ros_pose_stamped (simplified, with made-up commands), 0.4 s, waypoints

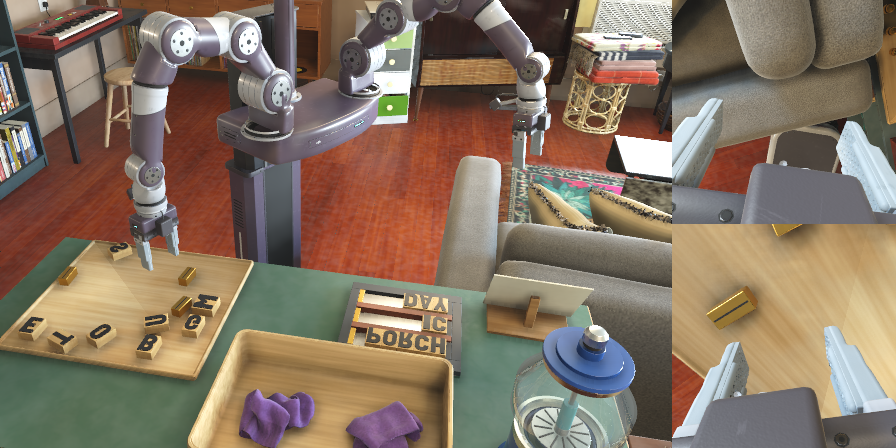R 48 -530 99, 2 0 -100, 6 -100 0, 64. L 568 234 258, 15 0 -99, 0 -100 0, 94. Base. Camera 1038 -1120 895, -53 66 -54, 77 64 3
right_pose: {position: {x: 0.0479, y: -0.5303, z: 0.0994}, orientation: {x: -1.000, y: -0.028, z: -0.008, w: 0.001}}
right_gripper: {position: 0.0637}
left_pose: {position: {x: 0.5683, y: 0.2337, z: 0.2579}, orientation: {x: -0.997, y: 0.000, z: -0.077, w: 0.000}}
left_gripper: {position: 0.0940}
base: {forward: 0.0000, left: 0.0000, turn_left: 0.000}

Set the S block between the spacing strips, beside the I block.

right_pose: {position: {x: -0.1221, y: -0.5285, z: 0.0815}, orientation: {x: -0.999, y: 0.047, z: -0.001, w: 0.000}}
left_pose: {position: {x: 0.5678, y: 0.2338, z: 0.2582}, orientation: {x: -0.997, y: 0.000, z: -0.078, w: 0.001}}
base: {forward: -0.0001, left: 0.0000, turn_left: 0.000}
